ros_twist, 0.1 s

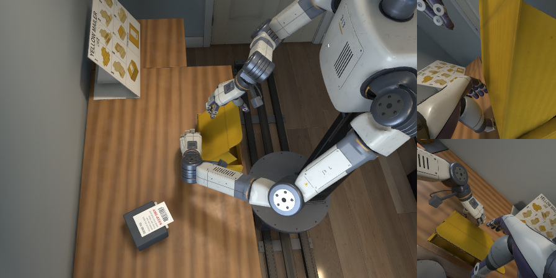R 397 -15 250, -19 0 -98, 98 -1 -19, 96, tips 15 -12 123, 21 104 125, 4 106 125, -12 107 122, -27 101 104. L 508 18 60, -2 -28 -96, 5 96 -28, 60, tips 15 -9 125, 21 -85 126, 4 -84 125, -12 -85 122, -28 -87 109. Camera 568 620 1256, -8 -47 -88, -100 8 5

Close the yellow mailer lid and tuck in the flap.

right_twist: {linear: {x: 0.032, y: 0.020, z: -0.061}, angular: {x: -0.03, y: 0.20, z: -0.01}}
right_gripper: {position: 0.096}
right_thumb: {thumb_x: 0.000, thumb_y: 0.000, thumb_z: 0.000}
right_index: {index_x: 0.000, index_y: 0.000, index_z: 0.000}
right_middle: {middle_x: 0.000, middle_y: 0.000, middle_z: 0.000}
right_ring: {ring_x: 0.000, ring_y: 0.000, ring_z: 0.000}
right_little: {little_x: 0.000, little_y: 0.000, little_z: 0.000}
left_twist: {linear: {x: 0.000, y: -0.002, z: 0.000}, angular: {x: 0.00, y: 0.00, z: 0.00}}
left_gripper: {position: 0.060}
left_thumb: {thumb_x: 0.000, thumb_y: 0.000, thumb_z: 0.000}
left_index: {index_x: 0.000, index_y: 0.000, index_z: 0.000}
left_middle: {middle_x: 0.000, middle_y: 0.000, middle_z: 0.000}
left_ring: {ring_x: 0.000, ring_y: 0.000, ring_z: 0.000}
left_little: {little_x: 0.000, little_y: 0.000, little_z: 0.000}
